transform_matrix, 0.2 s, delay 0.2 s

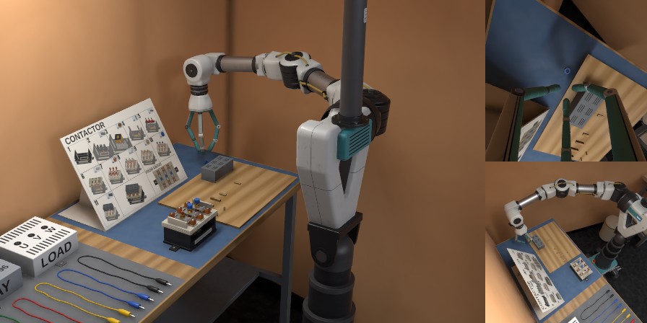R 699 -335 894, -9 1 -100, -99 -7 9, 28, tips 0 -20 199, 17 10 200, -18 11 200. Base. Camera -693 1411 1886, 52 -74 -42, -81 -58 2
matrix: 0.065 -0.994 -0.089 0.699 -0.998 -0.066 0.006 -0.335 -0.011 0.089 -0.996 0.894; gripper: 0.028; thumb: 0.000 -0.020 0.199; index: 0.017 0.010 0.200; middle: -0.018 0.011 0.200
base: 0.000 0.000 0.000

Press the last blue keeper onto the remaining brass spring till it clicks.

matrix: 0.007 -0.995 -0.100 0.724 -1.000 -0.007 -0.001 -0.369 0.001 0.100 -0.995 0.857; thumb: 0.000 -0.021 0.199; middle: -0.017 0.011 0.200
